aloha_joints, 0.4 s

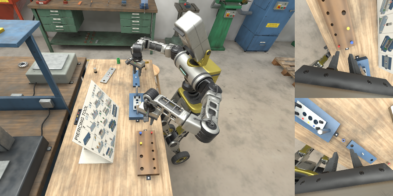R joints 79 57 -61 123 96 -109 31, 358 -222 177, 0 1 -100, 57 -82 0, 37. L joints 101 52 -89 108 99 -97 101, 420 219 176, 0 1 -100, 70 -71 0, 29. Torso joints 417. Base. Camera 631 694 921, -26 -64 -73, -95 32 5
[1.760, 0.909, -1.560, 1.884, 1.726, -1.692, 1.767, 0.26, 1.383, 0.987, -1.071, 2.139, 1.668, -1.908, 0.539, 0.34, 0.417, 0.000, 0.000, 0.000]

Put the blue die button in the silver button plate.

[1.760, 0.909, -1.559, 1.887, 1.727, -1.691, 1.769, 0.26, 1.382, 1.004, -1.119, 2.150, 1.645, -1.864, 0.531, 0.34, 0.417, 0.000, 0.000, 0.000]
